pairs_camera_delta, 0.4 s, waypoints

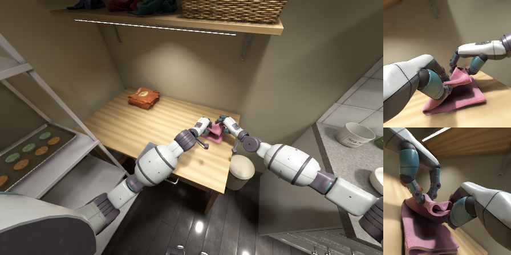R 180 -17 846, -38 -2 92, -33 -93 -16, 0, tips 28 50 151, 30 73 155, 5 68 152. L 105 14 811, 38 26 89, -28 95 -15, 0, tips 23 -51 151, 30 -72 154, 6 -70 153. Base. Head 12 48. Camera 1506, 0 -67 -74

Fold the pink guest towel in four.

R: position x=+5 y=+8 z=+8 rotation rx=+0.6 ry=-1.0 rz=-0.7 thumb thumb_x=-4 thumb_y=+21 thumb_z=-9 index index_x=+0 index_y=-18 index_z=-7 middle middle_x=+0 middle_y=-5 middle_z=-2 | L: position x=+4 y=+11 z=+4 rotation rx=+1.3 ry=-0.9 rz=+0.8 thumb thumb_x=+2 thumb_y=-19 thumb_z=-8 index index_x=-1 index_y=+18 index_z=-7 middle middle_x=+0 middle_y=+5 middle_z=-2 | base forward=+0 left=+0 turn_left=+0.0
